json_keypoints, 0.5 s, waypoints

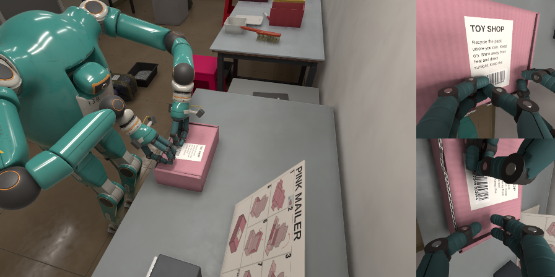R 465 -165 96, 58 1 -81, 81 1 58, 13, tips 0 -15 144, 12 15 147, -12 15 146. L 469 -77 90, -2 -47 -88, -6 -88 47, 0, tips 0 5 143, 12 -3 145, -12 -3 146. Base. Camera 762 -645 726, -22 68 -70, 96 27 -3
{"right": {"points": [395.7, -166.3, 193.9, 451.8, -165.4, 86.6, 478.8, -165.0, 105.8], "thumb": [0.0, -14.9, 144.4], "index": [11.5, 15.3, 146.8], "middle": [-11.5, 15.4, 146.2]}, "left": {"points": [471.6, -20.6, 196.1, 468.5, -86.0, 95.0, 469.8, -68.4, 85.6], "thumb": [0.0, 4.6, 142.6], "index": [11.5, -2.7, 145.4], "middle": [-11.5, -2.5, 145.6]}, "base": [0.0, 0.0, 0.000]}

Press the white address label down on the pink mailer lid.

{"right": {"points": [395.0, -168.3, 201.9, 431.1, -168.3, 81.0, 495.1, -167.4, 125.2], "thumb": [0.0, -52.9, 145.9], "index": [11.5, 28.3, 146.8], "middle": [-11.5, 27.9, 146.2]}, "left": {"points": [473.8, -15.6, 214.8, 470.6, -82.0, 114.3, 472.0, -62.3, 103.7], "thumb": [0.0, 13.3, 144.8], "index": [11.5, -11.2, 147.3], "middle": [-11.5, -10.1, 147.2]}, "base": [0.1, 0.0, 0.000]}
